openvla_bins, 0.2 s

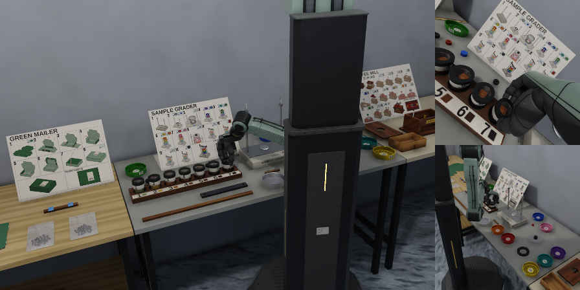R 46 67 1924, 6 90 43, -43 -37 82, 45, tips 19 23 148, 32 87 150, 7 87 149, -14 51 68. Base. Camera 957, -6 -90 -42

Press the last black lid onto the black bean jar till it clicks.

128 128 128 128 128 128 67 128 122 131 128 130 129 128 131 129 128 128 128 128 128 128
